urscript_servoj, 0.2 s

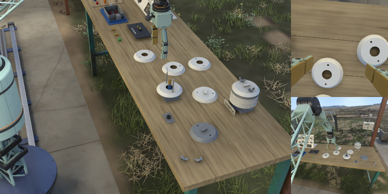R joints 38 51 85 -1 44 4, 734 -545 121, -1 0 -100, 66 75 -1, 140. Torso joints 170. Base. Camera -789 -1374 1201, 66 40 -63, 52 -85 1
servoj([0.6564, 0.8972, 1.4806, -0.0088, 0.7741, 0.0737])
rq_move(52)
set_torso([0.170])
set_base([0.000, 0.000, 0.0000])

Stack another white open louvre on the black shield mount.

servoj([0.6090, 0.9368, 1.4423, 0.0010, 0.7679, 0.0443])
